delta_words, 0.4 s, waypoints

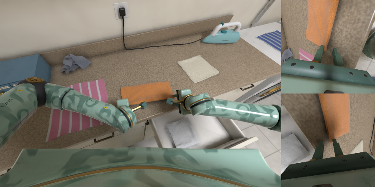R 189 530 292, -11 82 56, -14 -57 81, 30. L -79 529 244, -10 81 57, 15 58 -80, 30. Base. Head 0 58. Camera 1461, 0 85 53, 100 0 0

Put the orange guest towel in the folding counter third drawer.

R up 1 near 2 L up 1 near 2 tipaway 0 B500500500
